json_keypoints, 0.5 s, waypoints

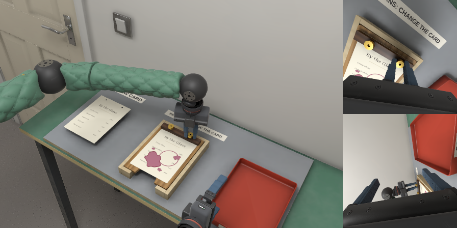R 770 -305 181, 93 34 -16, -15 -5 -99, 110. L 914 -17 80, 0 0 -100, 66 -75 0, 19. Base. Camera 331 -679 1026, 43 57 -69, 80 -60 0
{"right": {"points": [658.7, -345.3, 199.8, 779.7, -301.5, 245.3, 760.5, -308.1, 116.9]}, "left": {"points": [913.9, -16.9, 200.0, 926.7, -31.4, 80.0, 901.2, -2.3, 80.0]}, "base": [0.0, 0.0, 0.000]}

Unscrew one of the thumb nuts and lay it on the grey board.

{"right": {"points": [658.9, -344.6, 200.3, 779.9, -300.8, 245.7, 760.7, -307.5, 117.3]}, "left": {"points": [914.0, -16.9, 199.0, 923.7, -13.8, 79.0, 904.2, -19.5, 79.0]}, "base": [-0.2, 0.2, 0.000]}
